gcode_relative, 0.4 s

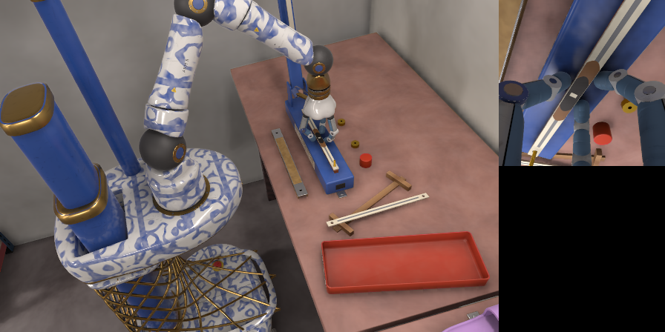R 492 47 845, 0 1 -100, 100 -9 0, 29, tips 0 -21 147, 20 11 147, -20 11 147. Camera 130 -788 1662, 11 70 -71, 94 -30 -15

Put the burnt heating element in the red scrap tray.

G91 G1 X0.0 Y0.0 Z0.0 A0.0 B0.0 C0.0 S7.3
M100 (thumb) 0.0 3.3 0.0
M100 (index) -4.1 -2.2 0.1
M100 (middle) 4.4 -2.4 -0.7
